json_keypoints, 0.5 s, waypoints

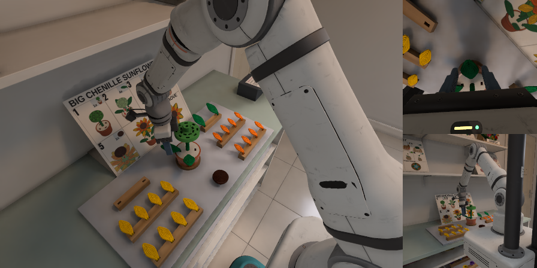R 597 -84 105, -7 -7 -99, 71 -70 0, 49. Base. Camera 218 222 644, 43 -55 -71, -78 -63 2
{"arm": {"points": [605.7, -74.8, 224.6, 572.9, -59.6, 105.2, 621.9, -107.6, 105.3]}, "base": [0.0, 0.0, 0.000]}

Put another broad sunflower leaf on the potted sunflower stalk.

{"arm": {"points": [634.9, -83.3, 253.4, 603.1, -66.8, 133.8, 649.1, -117.5, 134.2]}}
